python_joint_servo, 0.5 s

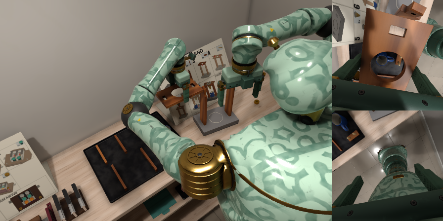R joints 119 9 -83 109 -100 112 -114, 294 26 1232, 0 0 -100, 0 -100 0, 110. L joints 80 28 -63 84 130 -140 30, 522 166 1105, -2 -1 -100, -97 -25 2, 99. Torso joints 404. Base. Camera -245 354 1824, 68 -11 -72, -25 -96 -9
right.servo_j([2.075, 0.150, -1.445, 1.903, -1.746, 1.958, -1.992])
right.gripper.move(0.110)
left.servo_j([1.400, 0.482, -1.093, 1.462, 2.270, -2.444, 0.519])
left.gripper.move(0.099)
torso.move(0.404)
base.move(0.000, 0.000, 0.000)

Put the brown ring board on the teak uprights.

right.servo_j([2.074, 0.151, -1.446, 1.905, -1.747, 1.956, -1.990])
left.servo_j([1.489, 0.143, -1.137, 1.225, 2.209, -2.414, 0.529])
left.gripper.move(0.089)
